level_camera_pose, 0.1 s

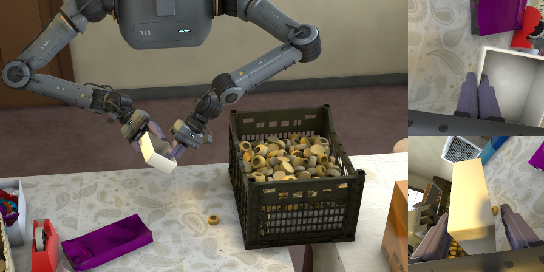R -171 1079 1534, 59 31 -75, -64 75 -19, 72. L -122 1111 1509, -60 73 -32, -71 -67 -20, 6. Camera 1284, -1 56 83, 100 1 0
R457770634559531425436575481072 L470778627440573468429433480006

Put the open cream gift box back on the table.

R451767640 L469778627440574468429433479000
